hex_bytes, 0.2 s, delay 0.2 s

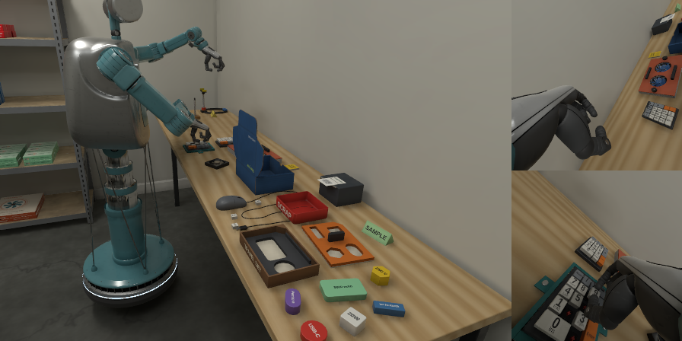R -262 525 1654, 2 100 5, 94 -4 34, 6, tips 18 32 107, 18 60 109, 6 44 63. L -218 195 1895, 3 100 0, -100 3 5, 12, tips 18 -28 106, 17 -66 108, 7 -43 74. Base. Camera 1358, 1 38 93, 100 -3 0

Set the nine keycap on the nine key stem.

802801825800800800FFF7FF7E880F80080080080080D801800800800800800800E09800800800800800800800800800800800800
